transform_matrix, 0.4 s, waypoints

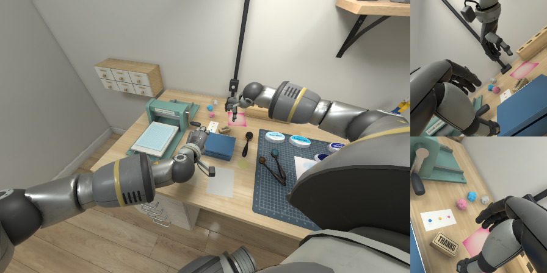R 638 -401 886, 7 -1 -100, 98 -17 7, 58, tips 13 3 104, 18 74 105, 3 75 105, -10 75 102, -24 77 91. L 534 -210 891, 40 -39 -83, -60 57 -56, 57, tips 13 -5 105, 17 -76 106, 3 -75 105, -10 -75 102, -23 -77 91. Camera 202 -37 1323, 61 -32 -73, -47 -88 0
right matrix: 0.171 0.983 0.072 0.638 0.985 -0.171 -0.006 -0.401 0.006 0.072 -0.997 0.886; gripper: 0.058; thumb: 0.013 0.003 0.104; index: 0.018 0.074 0.105; middle: 0.003 0.075 0.105; ring: -0.010 0.075 0.102; little: -0.024 0.077 0.091
left matrix: -0.691 -0.601 0.402 0.534 -0.723 0.571 -0.389 -0.210 0.004 -0.559 -0.829 0.891; gripper: 0.057; thumb: 0.013 -0.005 0.105; index: 0.017 -0.076 0.106; middle: 0.003 -0.075 0.105; ring: -0.010 -0.075 0.102; little: -0.023 -0.077 0.091

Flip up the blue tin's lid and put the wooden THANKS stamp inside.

right matrix: 0.178 0.984 -0.004 0.664 0.984 -0.178 0.001 -0.393 0.001 -0.004 -1.000 0.822; gripper: 0.055; thumb: 0.013 0.005 0.104; index: 0.018 0.074 0.106; middle: 0.003 0.073 0.105; little: -0.023 0.076 0.091
left matrix: -0.703 -0.582 0.408 0.537 -0.711 0.579 -0.400 -0.217 -0.003 -0.571 -0.821 0.836; thumb: 0.013 -0.004 0.105; index: 0.017 -0.074 0.106; middle: 0.003 -0.074 0.105; ring: -0.010 -0.074 0.102; little: -0.023 -0.076 0.091
